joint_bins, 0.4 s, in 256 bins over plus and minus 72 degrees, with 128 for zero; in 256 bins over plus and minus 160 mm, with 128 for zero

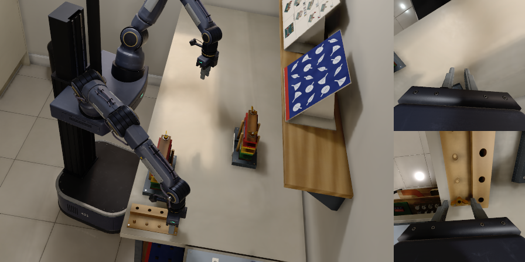R joints 30 62 4 50 -25 60 -32, 580 -476 38, 0 0 -100, -25 97 0, 54. L joints 6 21 16 105 -29 62 10, 430 201 242, 0 0 -100, 26 96 0, 24. Torso joints 570. Base. Camera 822 -1353 1535, -16 67 -72, 92 36 13

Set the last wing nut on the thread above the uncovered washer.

128 128 128 128 128 128 127 70 128 128 128 128 128 128 128 55 128 128 128 128
